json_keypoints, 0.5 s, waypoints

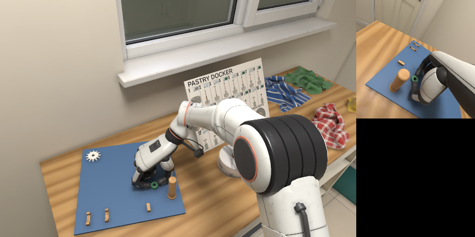R 626 91 10, -11 2 -99, 3 100 2, 9, tips 24 44 155, 25 86 157, 9 63 96, -14 59 85, -30 57 77. Base. Camera 165 193 725, 71 -28 -65, -33 -94 4
{"arm": {"points": [639.7, 88.1, 129.6, 625.8, 76.0, 10.1, 626.7, 105.3, 10.6], "thumb": [24.2, 43.9, 154.7], "index": [25.1, 86.4, 156.8], "middle": [9.1, 62.6, 95.8], "ring": [-13.8, 58.8, 85.4], "little": [-30.3, 57.3, 77.3]}, "base": [0.0, 0.0, 0.000]}

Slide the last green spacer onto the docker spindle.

{"arm": {"points": [675.8, 45.0, 207.6, 659.7, 38.0, 88.2, 666.2, 63.3, 88.7], "thumb": [24.4, 46.1, 154.1], "index": [25.4, 84.3, 156.1], "middle": [9.1, 62.2, 95.8], "ring": [-13.9, 58.7, 85.2], "little": [-29.8, 57.3, 77.2]}, "base": [-0.1, -0.2, 0.000]}
